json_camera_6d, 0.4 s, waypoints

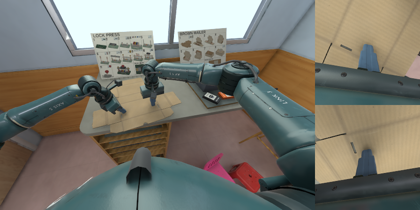R -26 -9 592, 1 69 73, -94 26 -24, 0. L -180 30 551, 31 47 82, 58 59 -56, 0. Base. Head -7 46. Camera 434, 0 -70 -72
{"right": {"position": [-0.026, -0.009, 0.592], "rotation": [0.352, 0.679, -0.644, -0.936, 0.261, -0.236], "gripper": 0.000}, "left": {"position": [-0.180, 0.030, 0.551], "rotation": [0.750, -0.655, 0.095, 0.585, 0.588, -0.559], "gripper": 0.000}, "base": [0.000, 0.000, 0.000], "head": [-0.121, 0.801]}

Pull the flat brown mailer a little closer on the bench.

{"right": {"position": [-0.011, 0.032, 0.561], "rotation": [0.212, 0.703, -0.679, -0.977, 0.162, -0.137], "gripper": 0.000}, "left": {"position": [-0.171, 0.056, 0.537], "rotation": [0.822, -0.568, 0.028, 0.460, 0.636, -0.619], "gripper": 0.000}, "base": [0.000, 0.000, 0.000], "head": [-0.121, 0.801]}
